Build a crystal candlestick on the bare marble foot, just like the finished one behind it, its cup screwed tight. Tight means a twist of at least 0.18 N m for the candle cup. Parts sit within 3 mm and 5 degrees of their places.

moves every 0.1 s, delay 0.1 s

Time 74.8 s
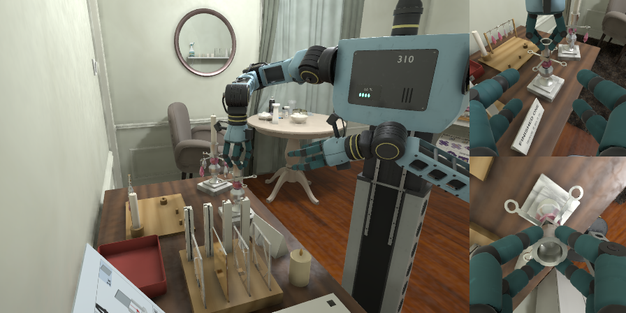C519 R499579467500600500558500581011t519488630i519515630m481514630r481490629e517515540 L543561433428537559563500578058t519537631i519463631m481463631r481537631e652567383

R501500499500565500500
R501500499500573500500
R501500499500576500500
R502500499500577500500
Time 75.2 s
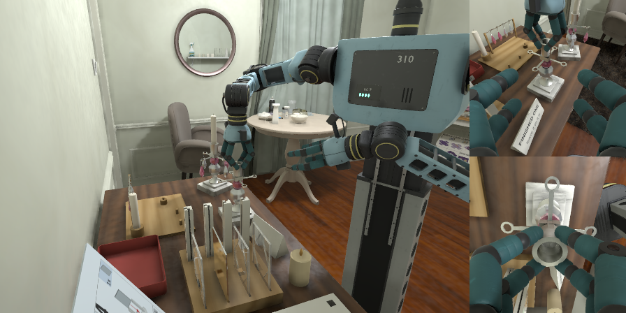C519 R499579467500600500595500533011t519488630i519515630m481514630r481491629e518517540 L543561433428537559563500578059t519538631i519462631m481462631r481538631e652567383

R501500499500578500500
R501500499500578500500
R501500499499577500500
R501500498499577500500e504510500
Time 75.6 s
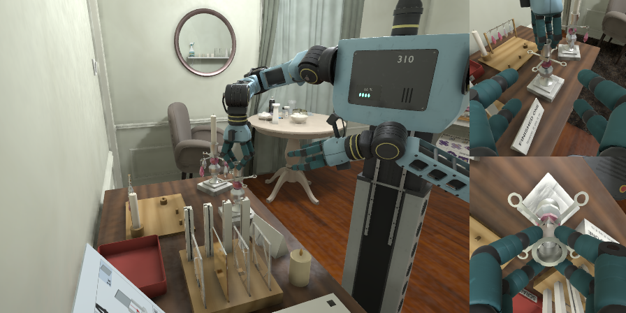C519 R499579467500600501580500441011t519488630i519514630m481513630r481490629e519521540 L543561433428537559563500578059t519538631i519462631m481462631r481538631e652567383

R501500498499577500500i500489496m500491496r500508496
R500500498500577500500
R500500498500577500500
R500500498500578500500
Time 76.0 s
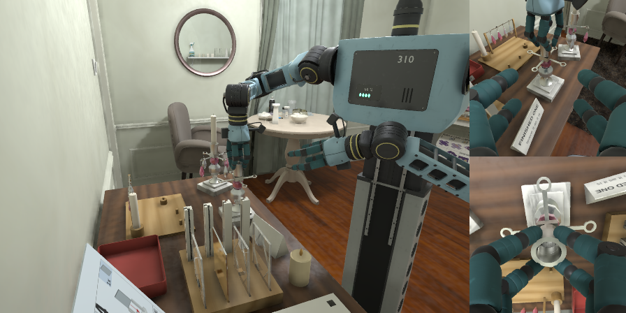C519 R499579467500600500518500402010t519487630i519513630m481513629r481489629e520523540 L543561433428537559563500578059t519538631i519462631m481462631r481538631e652567383

R500500498500578500500m500490496r500510496
R500500498499578500500
R500500499499577500500
R501500498500577500500e509520496
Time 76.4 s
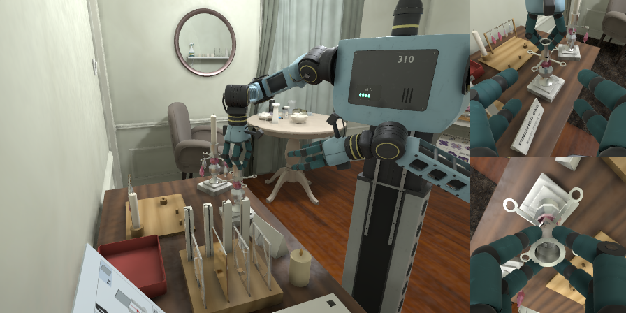C519 R499579467500600500437501422009t519487630i519512629m481512629r481489629e522529539 L543561433428537559563500578059t519538631i519462631m481462631r481538631e652567383

R501500498500577500500e504510497
R500500498500577500500e501503499
R500500499500577501500e500500500
R500500499500578501500e501501500
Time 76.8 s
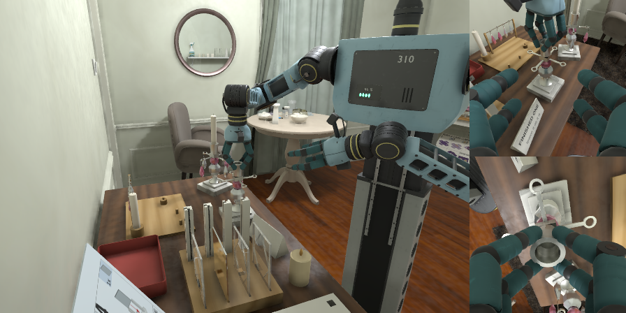C519 R499579467501600500400501497009t519487630i519512629m481512629r481489629e524534538 L543561433428537559563500578059t519538631i519462631m481462631r481538631e652567383

R500500498500578501500e501502499
R500500498500578500500
R500500499500572500500e506514495
R500500499500563500500
